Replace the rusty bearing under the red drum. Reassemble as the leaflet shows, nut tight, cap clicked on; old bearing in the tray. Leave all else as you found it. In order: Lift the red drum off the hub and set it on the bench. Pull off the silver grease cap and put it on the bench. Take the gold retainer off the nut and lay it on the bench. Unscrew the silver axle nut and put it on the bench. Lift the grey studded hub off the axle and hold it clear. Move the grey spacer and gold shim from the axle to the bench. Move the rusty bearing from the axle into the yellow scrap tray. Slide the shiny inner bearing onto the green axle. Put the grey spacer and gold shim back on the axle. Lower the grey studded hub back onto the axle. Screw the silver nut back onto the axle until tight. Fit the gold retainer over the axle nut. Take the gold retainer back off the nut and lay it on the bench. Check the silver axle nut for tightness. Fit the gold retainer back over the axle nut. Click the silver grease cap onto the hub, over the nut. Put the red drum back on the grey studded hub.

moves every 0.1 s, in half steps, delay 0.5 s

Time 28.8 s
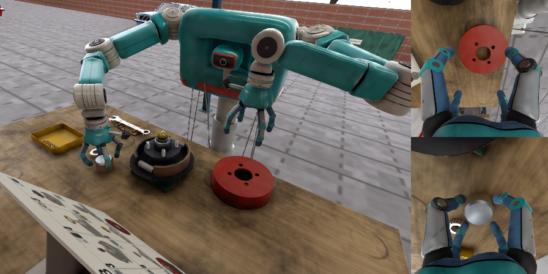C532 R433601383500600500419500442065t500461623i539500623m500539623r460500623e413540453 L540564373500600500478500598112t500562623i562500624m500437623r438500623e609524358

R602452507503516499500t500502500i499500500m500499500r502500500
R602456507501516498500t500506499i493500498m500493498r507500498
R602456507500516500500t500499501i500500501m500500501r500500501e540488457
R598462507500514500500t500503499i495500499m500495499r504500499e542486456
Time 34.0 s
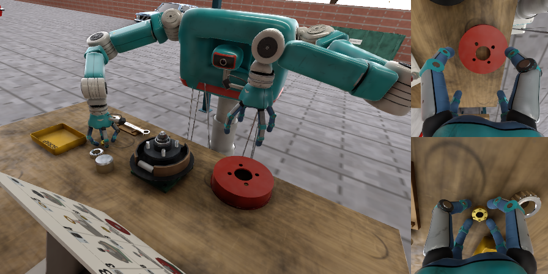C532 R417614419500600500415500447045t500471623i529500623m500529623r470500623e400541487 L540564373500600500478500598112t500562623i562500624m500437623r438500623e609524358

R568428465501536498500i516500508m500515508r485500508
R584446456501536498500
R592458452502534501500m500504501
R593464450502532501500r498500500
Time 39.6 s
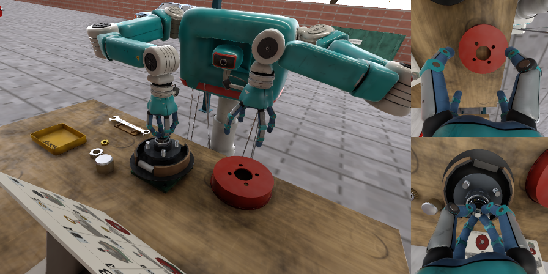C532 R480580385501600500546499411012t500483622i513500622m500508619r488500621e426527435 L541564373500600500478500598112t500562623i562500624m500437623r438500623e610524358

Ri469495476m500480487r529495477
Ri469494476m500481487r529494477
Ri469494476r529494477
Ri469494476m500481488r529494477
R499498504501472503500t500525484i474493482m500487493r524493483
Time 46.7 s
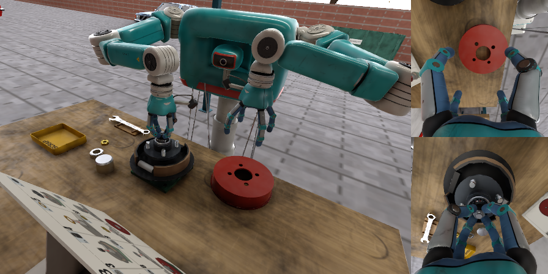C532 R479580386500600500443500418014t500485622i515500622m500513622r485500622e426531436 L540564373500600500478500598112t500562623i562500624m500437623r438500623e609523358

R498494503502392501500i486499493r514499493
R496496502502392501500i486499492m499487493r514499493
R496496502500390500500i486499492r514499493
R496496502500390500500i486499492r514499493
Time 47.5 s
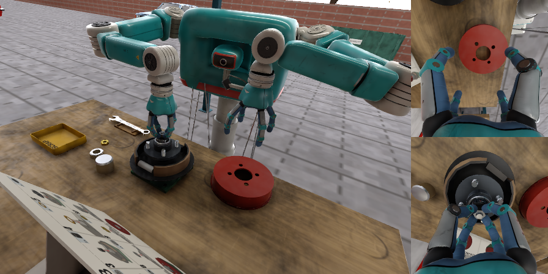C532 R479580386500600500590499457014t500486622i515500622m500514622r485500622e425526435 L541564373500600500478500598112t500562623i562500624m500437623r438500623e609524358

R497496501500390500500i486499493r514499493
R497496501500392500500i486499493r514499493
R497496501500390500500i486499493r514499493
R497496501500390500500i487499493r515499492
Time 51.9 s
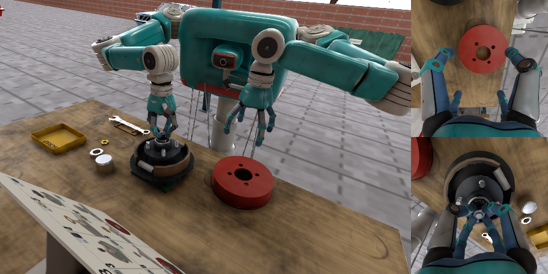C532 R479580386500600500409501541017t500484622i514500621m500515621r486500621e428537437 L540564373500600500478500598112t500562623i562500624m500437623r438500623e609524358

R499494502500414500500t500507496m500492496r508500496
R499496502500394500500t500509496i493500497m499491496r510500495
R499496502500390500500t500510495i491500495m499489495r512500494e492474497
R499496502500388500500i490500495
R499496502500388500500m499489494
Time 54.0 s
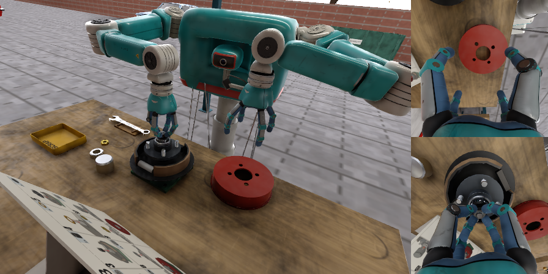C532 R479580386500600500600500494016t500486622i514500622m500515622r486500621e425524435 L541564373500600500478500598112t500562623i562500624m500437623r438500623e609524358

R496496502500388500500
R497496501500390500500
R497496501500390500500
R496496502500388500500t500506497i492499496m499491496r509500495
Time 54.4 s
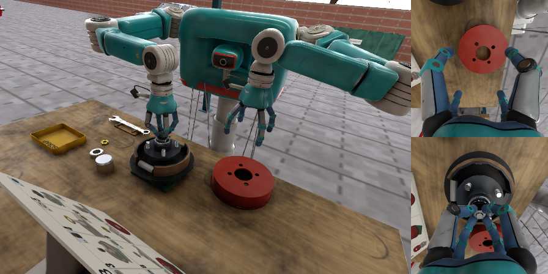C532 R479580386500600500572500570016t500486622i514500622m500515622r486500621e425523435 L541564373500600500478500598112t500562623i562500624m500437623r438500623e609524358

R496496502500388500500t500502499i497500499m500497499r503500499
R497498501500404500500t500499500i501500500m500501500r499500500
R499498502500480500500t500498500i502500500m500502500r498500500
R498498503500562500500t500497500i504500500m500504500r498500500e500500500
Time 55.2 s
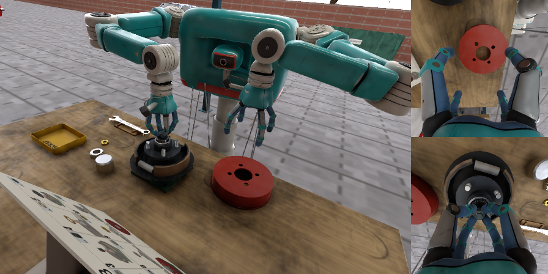C532 R479580386500600500455500589019t500484622i515500622m500516622r483500622e425520435 L540564373500600500478500598112t500562623i562500624m500437623r438500623e609524358

R502496501500612500500t500498501i503500501r498500501e499504502
R502498501500612500500
R502498501499612502500m500501500
R501498503499612502500
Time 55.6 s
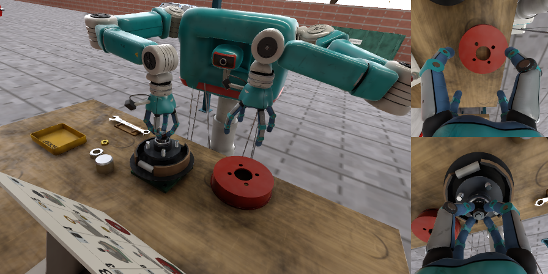C532 R479580386500600500542500591032t500477622i522500622m500522623r477500622e425521435 L540564373500600500478500598112t500562623i562500624m500437623r438500623e610523358

R501498503500612500500
R502498501500612500500e499504502
R502498501500610500500
R502496501500612500500
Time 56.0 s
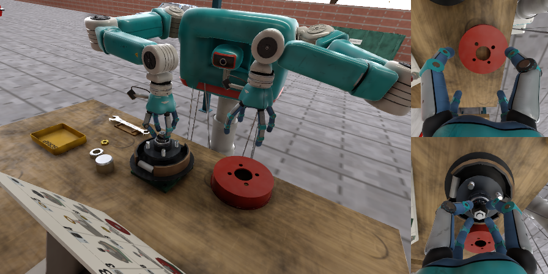C532 R479580386500600500592500539034t500476623i524500623m500523623r476500623e425523435 L540564373500600500478500598112t500562623i562500624m500437623r438500623e610524358

R501498503500612500500
R499498502499612502500t500504500i496500500m500497500r504500500
R502496501499612502500t500512500i488500500m500489500r512500500
R502496501500604500500i489500500m500489500
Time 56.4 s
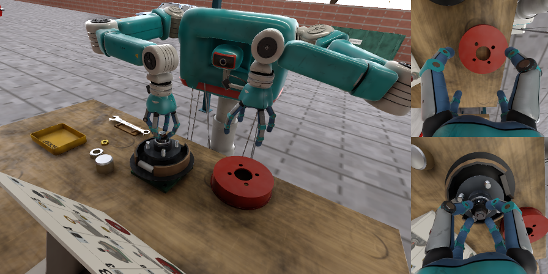C532 R479580386500600500586500450035t500476623i524500623m500524623r476500623e425524435 L540564373500600500478500598112t500562623i562500624m500437623r438500623e609524358

R502496501500566500500t500504498i494500498m500494498r506500498
Rt500506496i490500495m500490495r510500495
R500496500t500510494i484500491m500486492r514500492
Rt500507497i489500495m500492496r508500496
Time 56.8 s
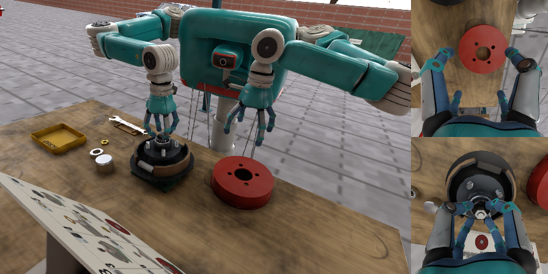C532 R479580386500600500521500402022t500483624i518500624m500519623r482500624e426527436 L540564373500600500478500598112t500562623i562500624m500437623r438500623e609524358

Ri490500495
hold
R499494502500492500500t500506497
R499494502500454500500i489500494m500491496r508500496
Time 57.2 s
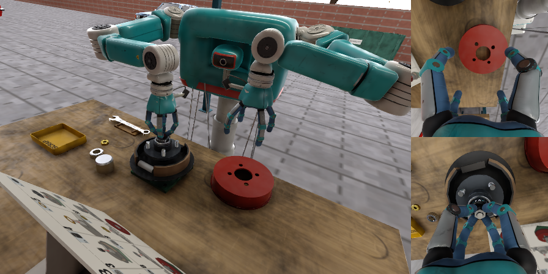C532 R479580386500600500502500400016t500485622i515500623m500515622r486500622e426528436 L540564373500600500478500598112t500562623i562500624m500437623r438500623e609524358

R499496502498412499500t500508496i487500493m500490495r510500495
R499496502498392499500t500509496i486500492m500488494r511500494e496482499
R499494502500390500500t500509495i485499492m500487493r512499493
R500494500502388501500
R499494502500388500500
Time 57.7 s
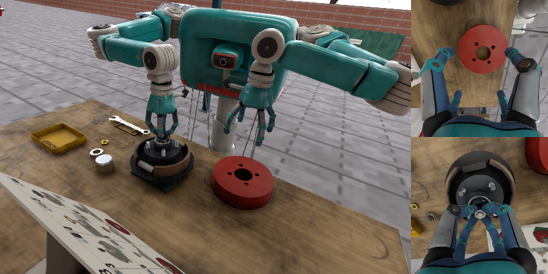C532 R479580386500600500516500401016t500485622i515500623m500515622r486500622e426528436 L540564373500600500478500598112t500562623i562500624m500437623r438500623e609524358

R499494502500388500500t500508496
R499496502500388500500
R499496502500388500500
R498494503500388500500
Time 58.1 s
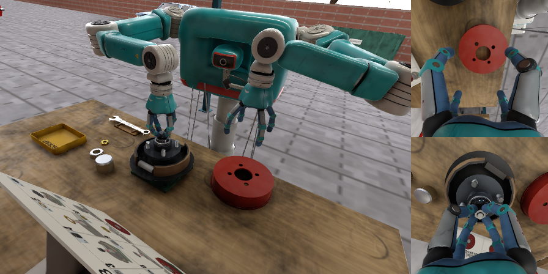C532 R479580386500600500588500453015t500486622i515500622m500515622r487500622e425525435 L540564373500600500478500598112t500562623i562500624m500437623r438500623e610523358

R498494503500388500500e498484499
R498496503500388500500
R498496503500388500500
R498496503500388500500
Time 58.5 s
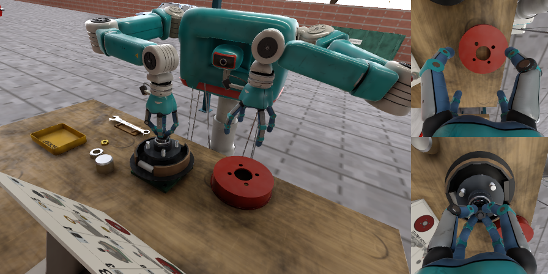C532 R479580386500600500594500533015t500486622i515500622m500515622r486500622e425523435 L541564373500600500478500598112t500562623i562500624m500437623r438500623e610524358

R498496503500388500500
R496498502500388500500
R496498502500388500500
R496498502499396502500
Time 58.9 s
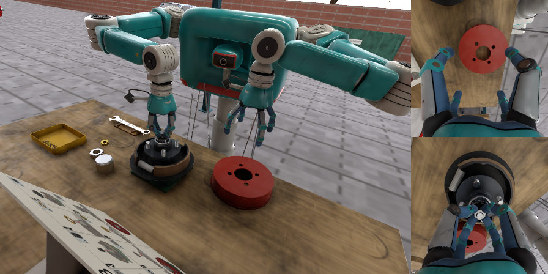C532 R479579386500600500539500592015t500486622i514500622m500515622r486500622e425521435 L540564373500600500478500598112t500562623i562500624m500437623r438500623e610523358

R496492502499436502500
R497488501500476500500e497486501
R497490501
hold
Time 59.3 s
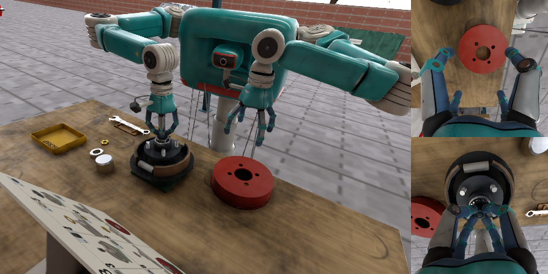C532 R479579386500600500458500591015t500486622i514500622m500515622r486500622e425520435 L541564373500600500478500598112t500562623i562500624m500437623r438500623e610523358

hold
R499484502500508500500
R496472502500516500500
R490466508499524502500i486499492r512499494
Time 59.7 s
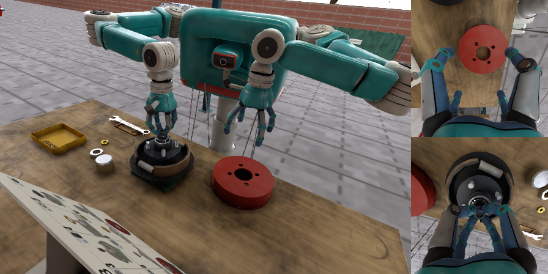C532 R479578386500600500441500581015t500486622i514500622m500515622r486500622e425518435 L541564373500600500478500598112t500562623i562500624m500437623r438500623e609524358

R485470519502532501500t500505498i490499495m500492497r507499497 L498498503t500495500i497500500m500503500r503500500
R471486531500536500500i490499495r507499497 L485498507500494500500t500487500i489500500m500511500r511500500e485490497
R457506541500538500500i490499495r507499497 L465498508500486500500m500511500r511500500e466478493
R451518546500538500500i490499495m500492496r507499497 L436498514500476500500i490500500m500511500r511500500e438484491
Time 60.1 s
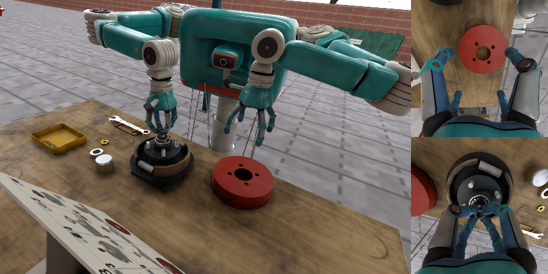C532 R478574386500600500447501585015t500486622i514500622m500515622r486500622e424517435 L540564373500600500478500598112t500562623i562500624m500437623r438500623e609524358

R451520546500536500500i490499495r507499497 L416500520500468500500t500496500i491500500m500510500r510500500e410500496
R451520546500536500500i490499495r508499497 L406498520500464500500t500497500i496500500m500504500r504500500
R451520546502536501500i490499495r508499496 L403498520497464501500t500495500i496500500m500504500r504500500
R451520546502536501500i490499495r508499496 L402500522497464501500t500501500i494500499m500507499r507500499
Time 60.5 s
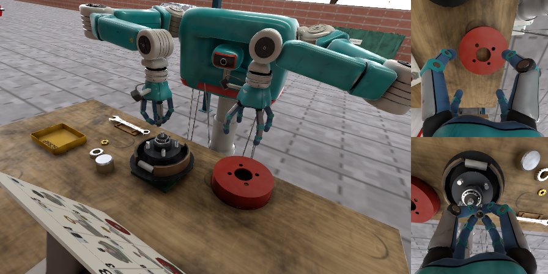C532 R472573392500600500468500595016t500486622i515500622m500515622r486500622e418515440 L537564374500600500473500596093t500552623i554500624m500446623r446500623e606521357

R451518546500536500500i490498495r507498496 L402500522499464502500t500491499i479500496m500522496r522500496
R450520548500536500500i490498495r507498497 L403500520499462502500t500498500i499500500m500501500r500500499
R451520546500536500500t500506497i490498495r507498497 L402498522499462502500m500494501r494500501
R451518546500538500500i490498495r507498497 L403498520499464502500
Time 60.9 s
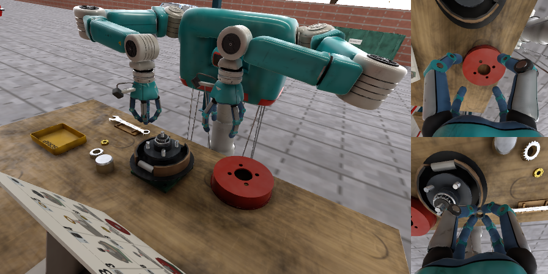C532 R461578401500600500495500600016t500486622i515500622m500515622r486500622e409517451 L517565378501600500450500586081t500547623i547500624m500453623r453500623e585521357

R449518545500538500500i490498495r508498496 L409500519499466502500i505500500
R451520546500536500500i490498494r508498496 L431500515499474502500
R451522546500536500500i490498494r508498496 L455498512500484500500
R452530545500536500500i490498495r507498497 L479498505500492500500
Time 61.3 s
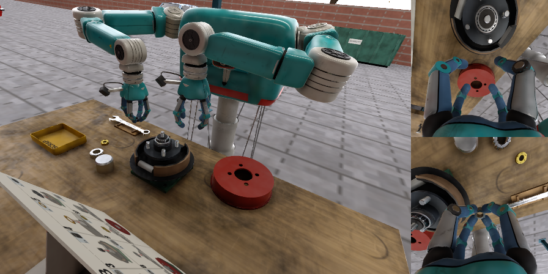C532 R449583412500600500526500597016t500486622i515500622m500515622r486500622e402518464 L493565383500600500425500566072t500544623i542500623m500458623r458500623e564521363

R454544541500532500500i490498495r507498496
R469570530500522500500i490498495r507498496
R486590517500512500500i490498495r507498496 L502496501
R495590507i490498495r507498497
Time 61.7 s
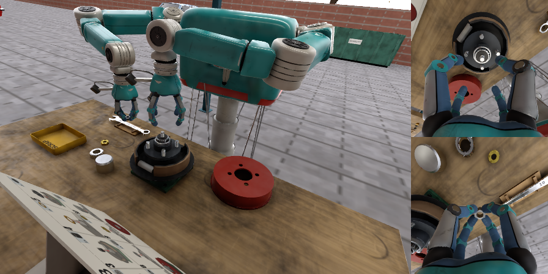C532 R438588422500600500551500586016t500486622i515500622m500515622r486500622e397519478 L479566385501600500415500553075t500544623i545500623m500455623r456500623e550519372

R499576502i489498495m500491496r508498497
R501552503t500507496i488498494m500489495r510498496
R501530503t500506497i490498495m500491496r508498496
R502512501t500502499i497499499m500497499r503499499
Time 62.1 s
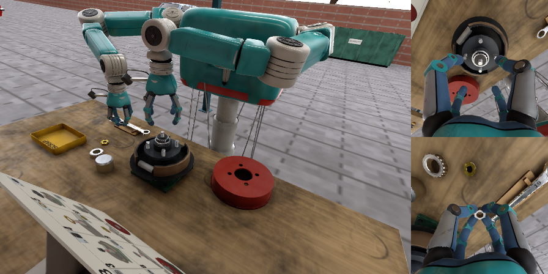C532 R432605427500600500563500577016t500486622i515500622m500515622r486500622e396524485 L479566385500600500415500552075t500544623i545500623m500455623r456500623e550519372

Rt500499500i501500500m500501500r499500500
R502498501t500498500i502500500m500502500r497500500
Rt500497500i503500500m500503500r496500500
Rt500496500i504500500m500504500r496500500
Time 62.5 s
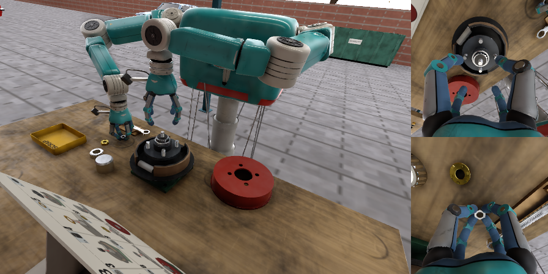C532 R432616427500600500563500577016t500486622i515500622m500515622r486500622e398532484 L479565385500600500415500552075t500544623i545500623m500455623r456500623e550519372

Rt500492500i507500500m500506500r494500500
Rt500491501i506500501m500505501r494500501
Rt500492501m500504501
Rt500496501i503500501
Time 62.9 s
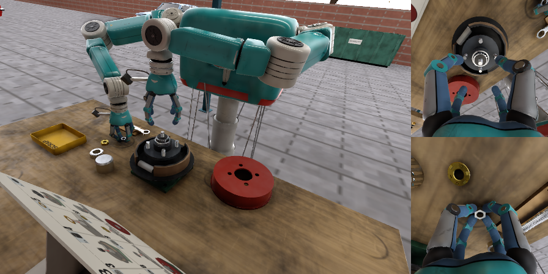C532 R432616427500600500563500577020t500484622i517500622m500517622r483500622e398532484 L479566385500600500415500552075t500544623i545500623m500455623r456500623e550519372

R499500502i503500501m500502501
Rm500502500r498500500
Rm500502500
Rt500500501i503500500m500503500
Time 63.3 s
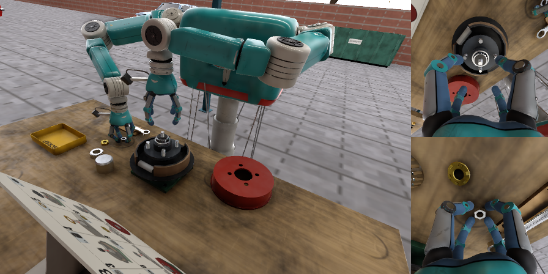C532 R432616427500600500563500577034t500475623i523500623m500522623r478500623e398532484 L479566385500600500415500552075t500544623i545500623m500455623r456500623e550519372

Rt500501500i502500500m500501500
Rt500503499i495500499m500495499r505500499 L501506503
Rt500506497i489500496m500489496r510500496 L501518503
Rt500508497i487500495m500487495r512500495 L499540504
R502500501t500499501i504500501m500504501r496500501 L499562504
Rm500508503 L499574504
Ri509500504r491500504 L501572503499502502500
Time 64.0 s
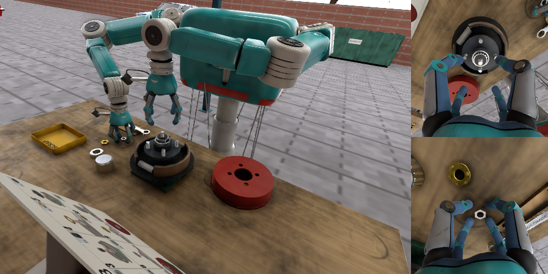C532 R432616427500600500563500578036t500475623i524500623m500524623r476500623e398532484 L479566385500600500415500552075t500544623i545500623m500455623r456500623e550519372

Rt500495502i505500502m500505502 L501560503
Rt500496502i504500502 L500544500
Rm500503501r497500501 L500526500t500491500i492500500m500508500r508500500
Rt500497501i504500501m500503501r497500501 L502512501t500488500i488500500m500512500r512500500
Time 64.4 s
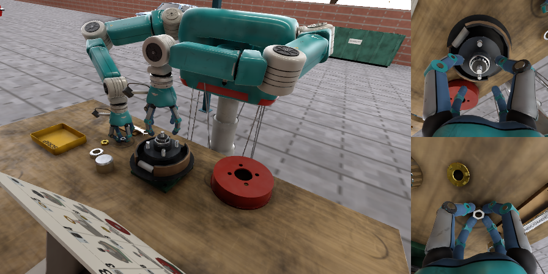C532 R432616427500600500563500577029t500479622i521500622m500521622r479500622e398532484 L479581386500600500415500552075t500544623i545500623m500455623r456500623e550526373

Rr497500501 Lt500488500i488500500m500512500r512500500
Rt500497501 Lt500494500i495500500m500506500r506500500
Ri503500501r497500501 Lt500498500i499500500
Lt500488496i484500495m500515495r515500495
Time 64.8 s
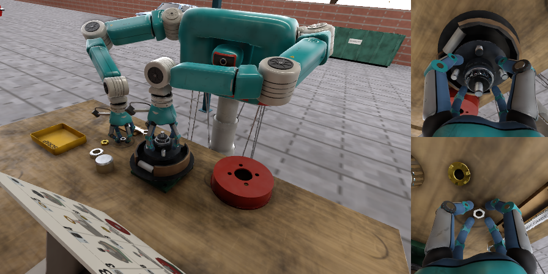C532 R432616427500600500563500577034t500476623i523500623m500524623r476500623e398532484 L479590386500600500415500553068t500540624i542500623m500459623r459500624e550531374

Lt500478491i471500488m500529488r528500488
Lt500474489i466500484m500533484r533500484
Lt500476490i468500486m500531486r530500486
L500496500t500477490r529500487
Lt500478491i469500487m500529487r528500488
Ri502500501
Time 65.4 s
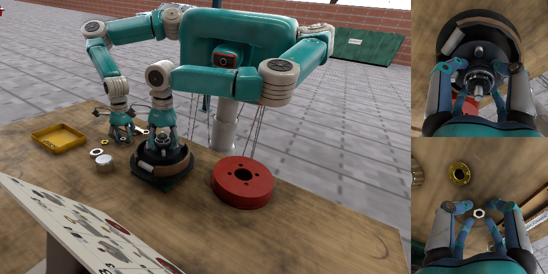C532 R432616427500600499563500577036t500475623i525500623m500525623r475500623e398532484 L479590386500600500415500553051t500533623i534500623m500468623r469500623e550531375

L500494500i470500487
L500484500
R501500503 L500472500e502494497
R501486503t500499500e498488496 L499452502
R502464501r498500500 L499436502
R504432498t500501500i499500500m500499500r501500500 L499412502
R509408497i498500499r502500499 L502402501
R521400483 L503396502m501529487
R538408470t500497499i503500499m500503499r497500499 L507398500m501529487r527501488
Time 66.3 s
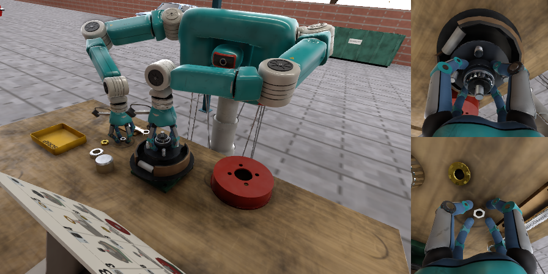C532 R432615427500600500563500577037t500475624i525500624m500525624r475500624e397531484 L479588386500600500415500553051t500533623i534500623m500468623r469500623e550531374

R552424456t500495500i505500500m500505500r495500500 L532414486m501529487
R565440445t500496500 L562440470i470501487m501529488r527501488
R574454439m500503500 L585470459i470501487m501528488r527501488
R576462436 L591486456i470501487m501529488r527501488e587490456
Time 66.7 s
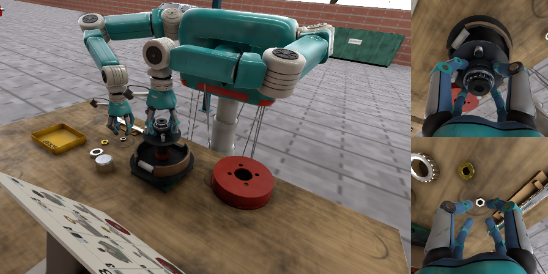C532 R434598425500600499563500577036t500475624i525500623m500525624r475500623e396522483 L479569386500600500415500553051t500532623i534500623m500468623r469500623e550521372

R576466436 L593494457i470501487m502529487r527501488e591492461
R576466436 L593494457i470501487m502529487r527501488e593498467
R578466437 L593496457i470501487m502529487r527501488e596504474
R577464434 L591492456i470501487m502529487r527501488e593500482
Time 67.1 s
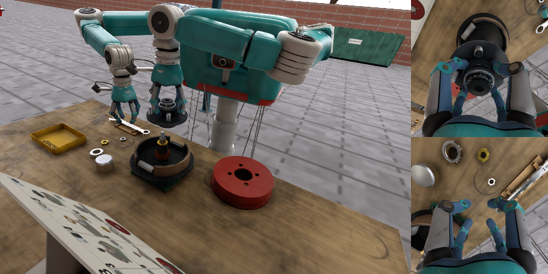C532 R445586416500600500563500578045t500471623i529500623m500529623r471500623e400520468 L488557381499600500415500553051t500533623i534500623m500468623r469500623e560515365

R575466438 L582492462i470501487m502529487r527501488e584498488
R569470443 L572492467i470501487m502529487r527501488e578496493
R549492461 L552492478i470501487m502529487r527501488e553498498
R526508479 L531488487i470501487m502529487r527501488e534494500
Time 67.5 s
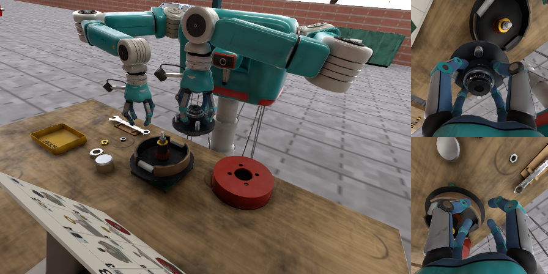C532 R461579401500600500563500578046t500471623i529500623m500530623r471500623e411520449 L508558371500600500415500553051t500533623i534500623m500468623r469500623e581515358

R509512497 L513490499501500498500i470501487m502529487r527501488e514498500
R502502501 Li470501487m502529487r527501488e503494499
Li470501487m502529487r527501488
Li470501487m502529487r527501488
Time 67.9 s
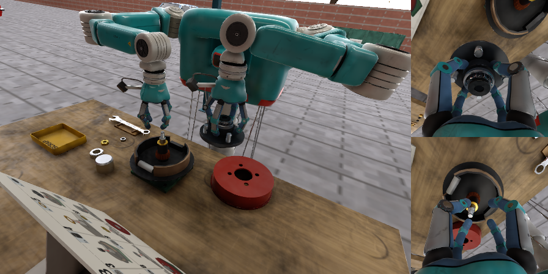C532 R477573388500600500563499578046t500471623i529500623m500530623r470500623e423518436 L525559362500600500415500553051t500532623i534500623m500468623r469500623e597516356

R501496503499500502500 Li470501487m503529487r527501488
L501490503i470501487m503529487r527501488
R502506504 Li470501487m503529487r527501488
R501522503 Li470501487m503529487r527501488
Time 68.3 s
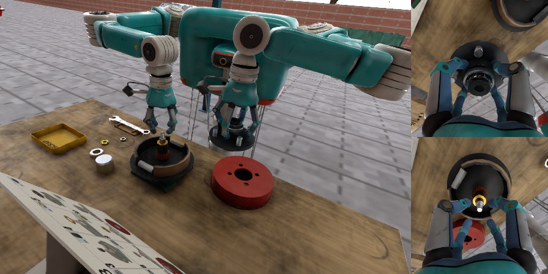C532 R479575386500600500563500578046t500471623i529500623m500530623r470500623e425519435 L527559361500600500415500553051t500533623i534500623m500468623r469500623e598515356

R501546503 Li470501487m503529487r527501488
R501568503 Li470501487m503529487r527501488
R502566504 Li470501487m503529487r527501488
R502546504e503518502 Li470501487m503529487r527501488
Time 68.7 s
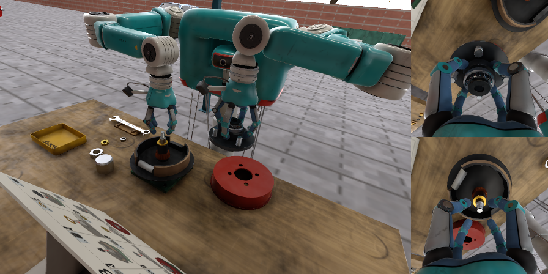C532 R479576386500600500563500578046t500471623i529500623m500530623r470500623e425519435 L527559361500600500415500553051t500533623i534500623m500468623r469500623e598515356

R501524503t500509500i491500500m500492500r508500500e502508501 Li470501487m503529487r527501488
R501508503t500505499i497500499m500496499r503500499 Li470501487m503529487r527501488
Rt500506498i491500498m500492498r508500498 Li470501487m503529487r527501488
Rt500506500i495500500m500495500r505500500 Li470501487m503529487r527501488
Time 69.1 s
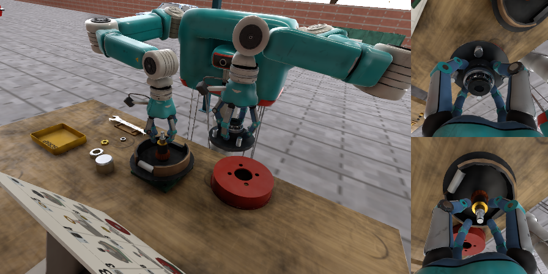C532 R479588386500600500563500578046t500471623i529500623m500530623r470500623e426527435 L527559361500600500415500553051t500533623i534500623m500468623r469500623e598515356

Rt500504501m500497501r503500501 Li470501487m504529487r527502488
Rt500503501i497500501m500502501r500500501 Li470501487m504529488r527502489
Rt500502498i496500498m500496498r504500498 Li470502487m504529488r527502489
Rt500506496i490500495m500489495r511500495 Li470502487m504529488r527502489
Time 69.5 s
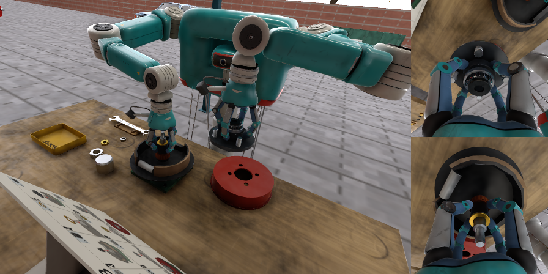C532 R479592386500600500563500578034t500477623i524500623m500524622r475500622e426528435 L527559361500600500415500553051t500533623i534500623m500468623r469500623e598515356

Rt500507496i489500495m500487495r511500495 Li470502487m504529488r527502489
Ri490500496m500489496 Li470502487m504528488r527502489
R501496506i490500496 Li470502487m504528488r526502489
Li470502487m504528488r526502489
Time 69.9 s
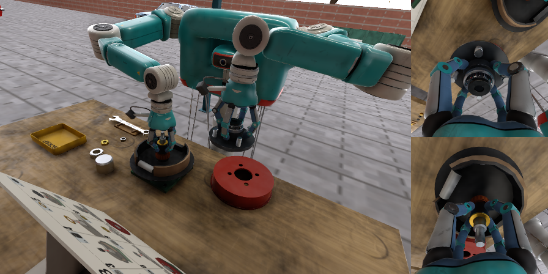C532 R479592386500600500563500578031t500480624i521500624m500524623r477500623e426528435 L527559361500600500415500553051t500533623i534500623m500468623r469500623e598515356

R501496503i490500495r511500496 Li470502487m504528488r526502489
Rt500507497m500489495 Li470502487m504528488r526502489
R501492503i489500495m500488495r511500495 Li470502487m504528488r526502489
R501478503r512500495 Li470502487m504528488r526502489
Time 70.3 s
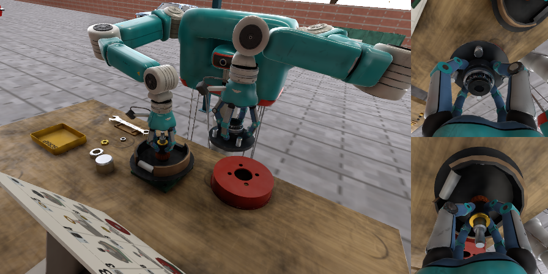C532 R479592386500600500563500578028t500481622i520500622m500522622r479500622e426528435 L527559361500600500415500553051t500532623i534500623m500468623r469500623e598515356

R501458503t500508497 Li470502487m504528488r526502489
R501434503i488500495m500487495 Li470502487m504528488r526502489
R499414504r513500495 Li470502487m504528488r526502489
R494410508t500509496i486500494m500485494r514500494 Li470502487m504528488r525502489
R483422515m500485493 Li470502487m504527488r525502489
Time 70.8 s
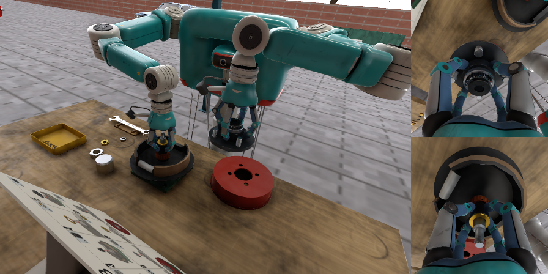C532 R479591386500600500563500578028t500481622i520500622m500521622r479500622e426527435 L527559361500600500415500553051t500532623i534500623m500468623r469500623e598515356

R457468531 Li470502487m504527488r525502489
R431514547 Li470502487m504528488r525502489
R418540555 Li470502487m504528488r525502489
R417544557 Li470502487m504528488r525502489
